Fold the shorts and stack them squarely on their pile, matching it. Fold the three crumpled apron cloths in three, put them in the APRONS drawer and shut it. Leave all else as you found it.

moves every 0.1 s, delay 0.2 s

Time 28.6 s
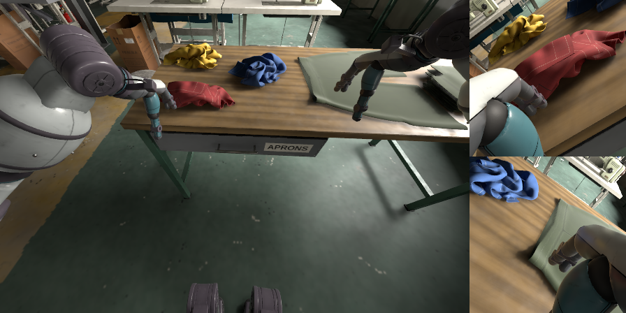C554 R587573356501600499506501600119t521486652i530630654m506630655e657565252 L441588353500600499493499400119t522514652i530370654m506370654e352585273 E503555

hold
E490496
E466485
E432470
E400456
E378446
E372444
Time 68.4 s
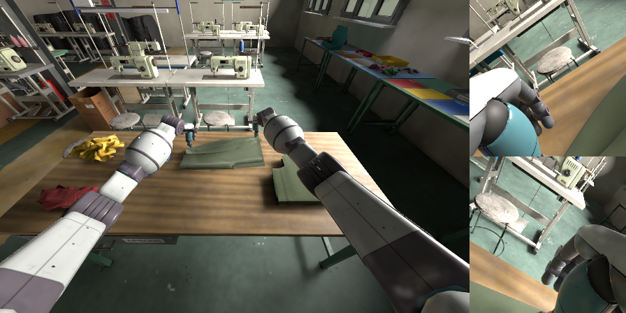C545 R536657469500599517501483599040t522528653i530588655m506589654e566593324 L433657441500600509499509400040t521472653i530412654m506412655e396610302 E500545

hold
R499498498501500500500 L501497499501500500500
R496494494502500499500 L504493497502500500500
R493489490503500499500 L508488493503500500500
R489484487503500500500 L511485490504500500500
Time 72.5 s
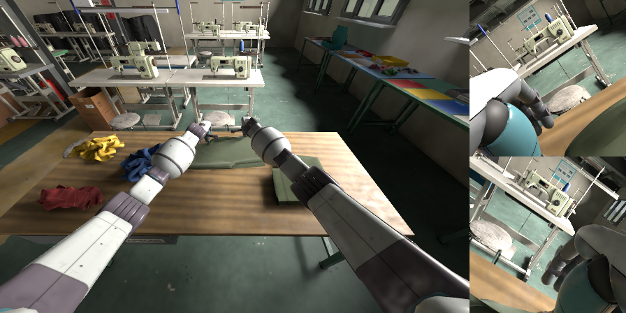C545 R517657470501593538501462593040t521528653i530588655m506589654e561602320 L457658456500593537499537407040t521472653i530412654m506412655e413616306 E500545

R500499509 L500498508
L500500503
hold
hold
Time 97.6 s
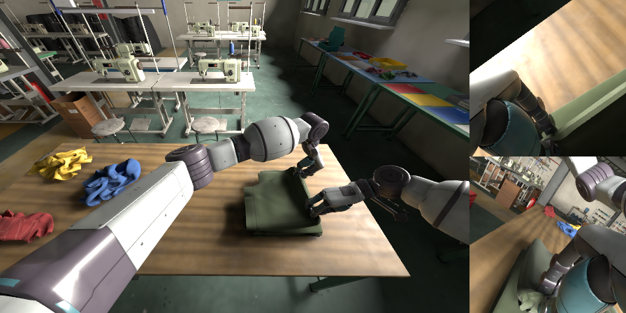C545 R575642318463593500407463501000t520546653i532565654m507568655e668564230 L575644365463593500407463501001t523456653i531433655m507437654e467586328 E500545

R507505498 L506505499500501502500e509490502
R509508498500500502500 L508507498e511491502
R510508497500500502500 L509508499500500502500e512491501
R510509497500500502500 L510508498500500502500e513491501
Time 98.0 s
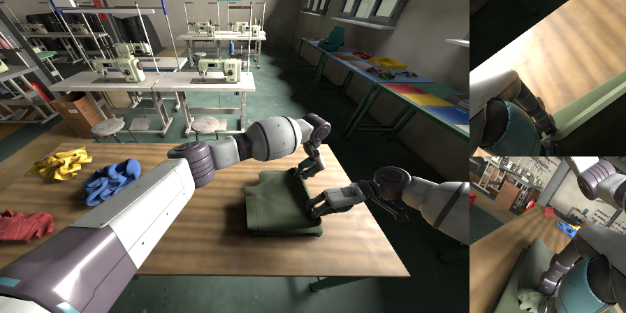C545 R577644318462593500408462501000t520546653i532565654m507568655e668564229 L577645364461592501408461501001t523456653i531433655m507437654e469583328 E500545

R510508498500501502500 L510507498500500502500e514491500
R510508498500501502500 L509507499500500502500e513492500
R507507498 L507506500e511495499
R505505498500500501500 L505504500
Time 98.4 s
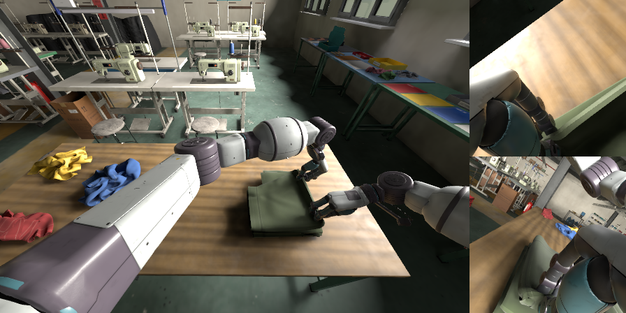C545 R580647317459591500409459501000t520546653i532565654m507568655e668564228 L581649363459591500409459501001t523456653i531433655m507437654e474580329 E500545

R503503499 L502502500
hold
hold
hold
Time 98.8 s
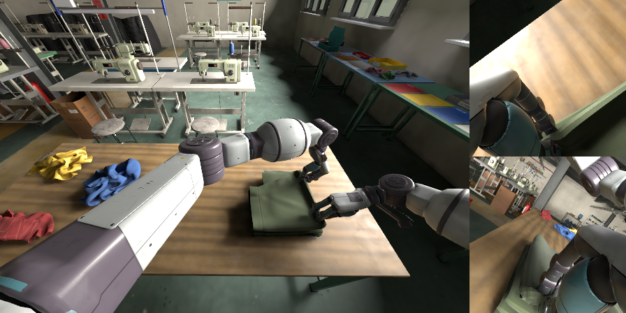C545 R582648317457590501410457501000t520546653i532565654m507568655e668564228 L582650363458591500409458501001t523456653i531433655m507437654e477578328 E500545

R503502499t506533486i497482491m500490494 L503500500500500501500t503466485i498521490m500509495
R505502499t504513494i498498497m499502497 L505500500t500486494i498505496m499495499
R507502499t502490500i499517501m499515500 L507500500t498508500i497486500m499486500
R507502499t502481501i498520501m500516501 L507501500t497517500i495480500m499482500
R506501499t502478502i498521501m500517501 L506500501t498520501i497480500m499480501
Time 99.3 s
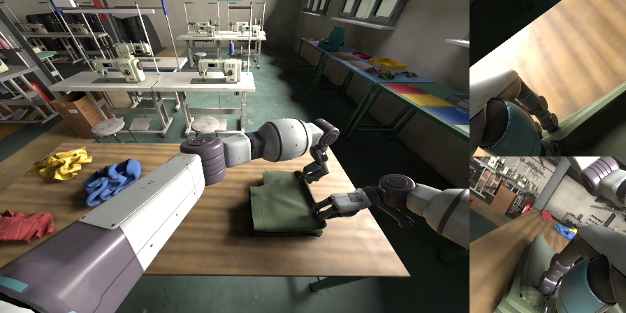C545 R583648317458591501409458501001t520546653i532566654m506570654e669564228 L583650363458591500409458501001t524456653i536433654m507435654e479578328 E500545

R505500500500499500500t500487501i499511500m500509500 L505500501t499513500i499489500
R505500500t500496500i500503500m500503500 L505500500t500504500i499497500m500494500
R505500501t500501500 L506500499t500499500i500501500m500499500
R506500500500500499500 L506500500
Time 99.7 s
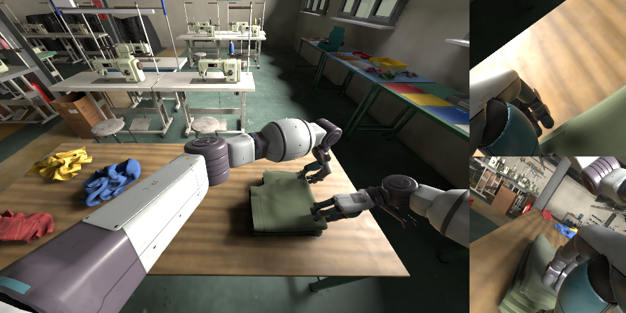C545 R585649316458591500409458501042t522527654i529589655m506589654e668563227 L585650364457590500410457501041t521473653i529411654m505412654e481578327 E500545

R506500500 L506500500
R505500500500500498500 L505500500500500499500
R505499500 L505499500500500498500
R505498500500500498500 L505499500500500498500
